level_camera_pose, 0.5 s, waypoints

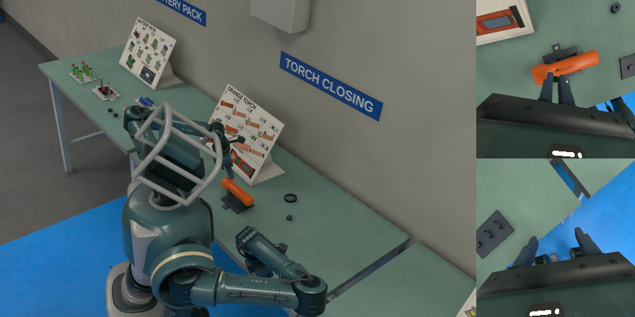R 169 1247 1107, 41 91 8, 19 0 -98, 72. L 34 1216 1614, 30 95 0, 14 -4 -99, 11. Base. Camera 1339, 3 58 82, 100 -5 0
R542812527541591508519500402072 L509804653530595500514496401011 B500500500

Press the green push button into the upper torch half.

L510806654530595501514496401000
